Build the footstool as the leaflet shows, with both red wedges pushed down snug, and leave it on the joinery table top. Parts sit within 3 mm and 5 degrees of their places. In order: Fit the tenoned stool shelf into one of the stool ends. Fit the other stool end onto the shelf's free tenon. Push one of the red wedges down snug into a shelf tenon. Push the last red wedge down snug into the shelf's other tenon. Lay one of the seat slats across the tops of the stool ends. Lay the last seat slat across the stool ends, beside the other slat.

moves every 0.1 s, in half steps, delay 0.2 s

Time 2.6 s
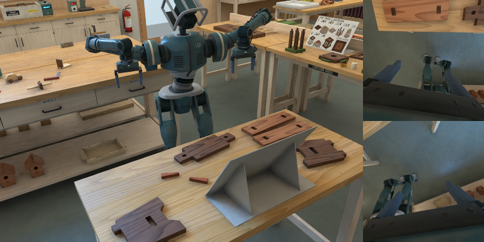C528 R423655644500600500405500468110e368611694 L575652678499600501405500468110e614591742

hold
R500494500 L500494500
R500482500e500482500 L500482500e500482500
R500464500e500464500 L500464500e500464500
R500450500e500454500 L500450500e500452500
R500448500e500454498 L500448500e498452500
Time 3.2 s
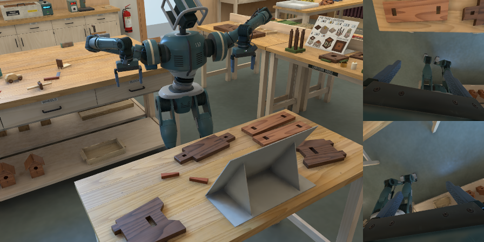C528 R423651644500600500405500468110e368607694 L575648678499600501405500468110e614587742

R500450500e500454498 L500450500e498454500
R500456500e500456500 L500456500e500456500
R500460500e500456500 L500460500e500458500
R500468500e500458502 L500468500e502460498
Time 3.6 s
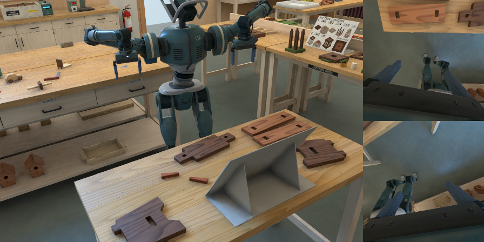C528 R423641644500600500405500468110e368600694 L575639678500600501405500468110e613580742

R500484500e500472502 L500484500e504476497
Le502492500
hold
R500498500 L500498500
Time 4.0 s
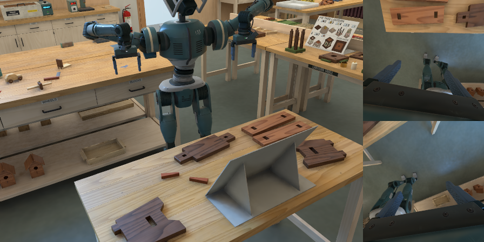C528 R423636644500600500405500468110e368592694 L575634678499600501405500468110e614572742

hold
hold
B501498500
B503495499
B507490498
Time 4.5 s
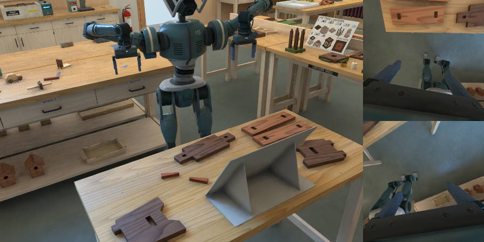C528 R423636644500600500405500468110e368592694 L575634678499600501405500468110e613572742

B510486497
B512481497
B514478496
B517474495
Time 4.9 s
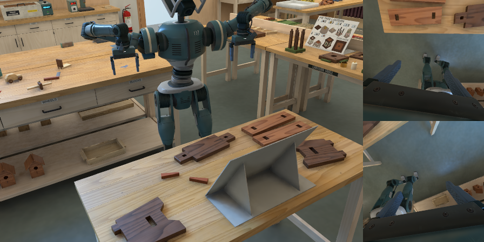C528 R419636640500600500405500468110e363592690 L572634673499600501405500469110e610572736

B519471494
B521468494
B522466494
B523463494
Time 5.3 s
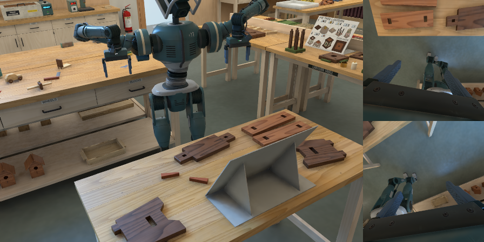C528 R409636631500600500405500470110e354592681 L563634662499600501405500470110e601572723

B524462493
B525461493
B526460492
B526460492
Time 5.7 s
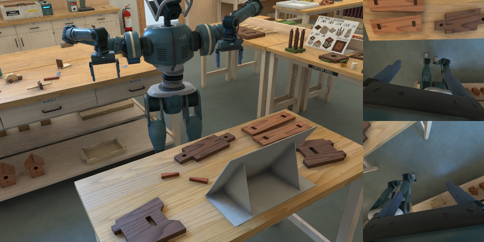C528 R398636620500600500404500471110e344592672 L551634648499600501404500472110e592572711

B526460492
B525461493
B524462494
B523464494
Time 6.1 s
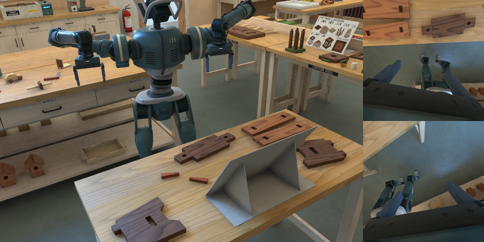C528 R383636606500600500404500473110e331592660 L537634631500600501403500474110e579572693

B522467494
B520469494
B518472494
B516475495
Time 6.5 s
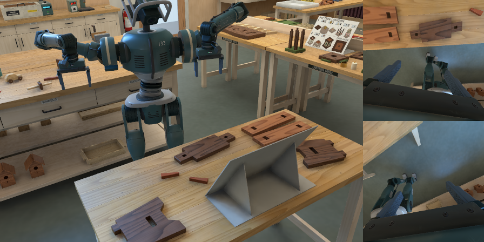C528 R369636594500600500403500475110e318592649 L523634616500600501403500476110e567572677

B514479496
B511483497
B508487498
B505492499
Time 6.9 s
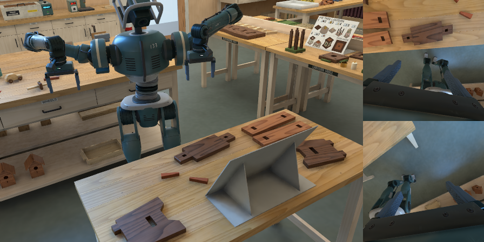C528 R359636586500600500403500477110e309592641 L514633606500600501403500477110e558572666

B503496499
hold
hold
hold
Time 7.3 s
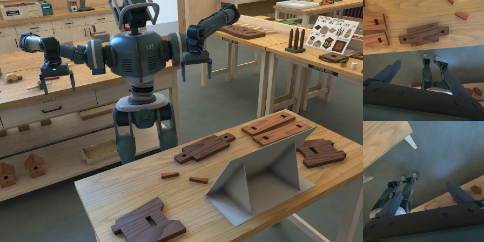C528 R355636583500600500403500477110e305592638 L510634602500600501403500478110e555572662

hold
hold
L508498500498488502470
L517500503499476504500
L529514503497462505500
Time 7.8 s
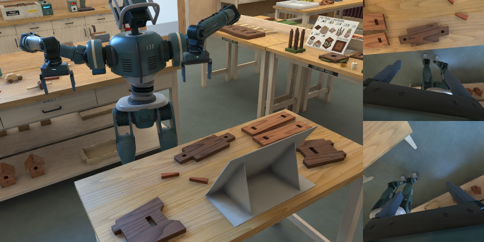C528 R355636583500600500403500477110e305592638 L510634602499600501403500477110e555573663

L535532503495452507500
L537546503496444509500
L540552505498444509500
L540556505498444511500
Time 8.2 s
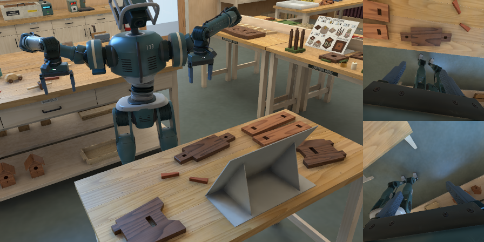C528 R355636583500600500403500477110e305592638 L515636603496600498411495454082e558577667

L542558504498444511500
L542560504500444510500e527572534
L540562505500444512500
L540564505500444512500
